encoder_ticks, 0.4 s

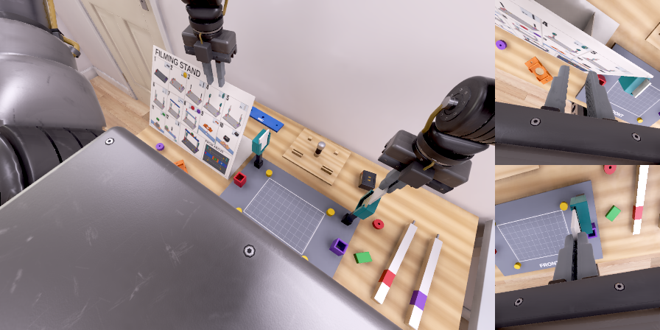R joints 115 13 -106 119 -69 17 16, 429 -88 240, -1 0 -100, -1 -100 0, 3. L joints 133 54 -126 120 -78 20 -13, 437 389 278, 1 0 -100, 29 -96 0, 22. Torso joints 713. Base. Camera 105 40 633, 41 30 -86, 59 -81 0
3362,2197,841,3398,1261,2245,2229,3,3563,2659,613,3416,1158,2281,1904,22,713,0,0,2048

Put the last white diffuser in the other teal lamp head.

3346,2196,835,3403,1265,2221,2234,0,3563,2659,613,3416,1158,2281,1904,22,713,0,0,2048
